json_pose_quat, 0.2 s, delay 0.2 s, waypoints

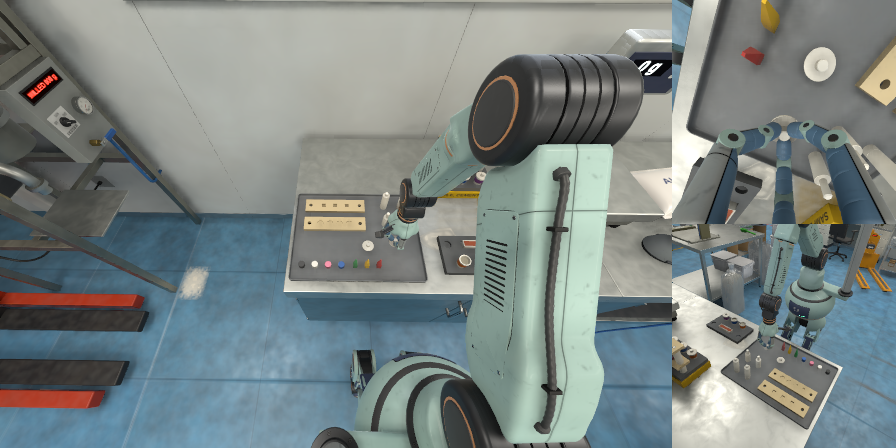R 419 25 66, 0 0 -100, 100 3 0, 9, tips 0 -12 146, 11 6 146, -11 6 146. Base. Camera 40 213 781, 52 2 -86, 3 -100 0
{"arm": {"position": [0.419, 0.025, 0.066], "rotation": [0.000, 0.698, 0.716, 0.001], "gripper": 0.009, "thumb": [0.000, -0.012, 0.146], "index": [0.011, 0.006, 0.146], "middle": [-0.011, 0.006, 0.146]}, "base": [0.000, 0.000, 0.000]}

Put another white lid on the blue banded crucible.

{"arm": {"position": [0.401, -0.063, 0.097], "rotation": [-0.001, 0.698, 0.716, 0.000], "gripper": 0.000, "thumb": [0.000, -0.004, 0.142], "index": [0.001, 0.001, 0.140], "middle": [-0.001, 0.001, 0.140]}}
